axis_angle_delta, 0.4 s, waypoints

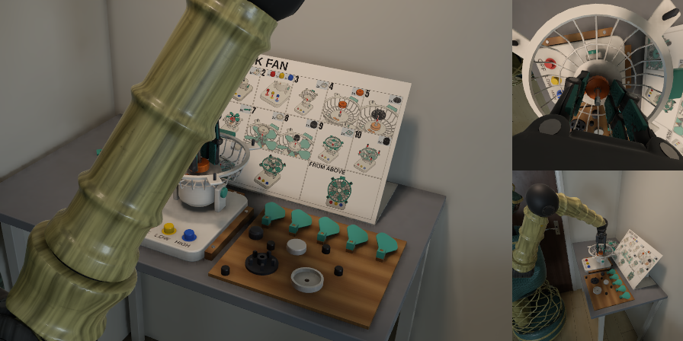R 639 -225 958, 0 0 -100, 82 -57 0, 39. Camera -397 -619 1543, 84 22 -49, 28 -96 4

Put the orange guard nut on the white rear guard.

position: 0.0 -0.1 0.1; rotation: -0.97 0.22 -0.04 0.5; gripper: 4.9
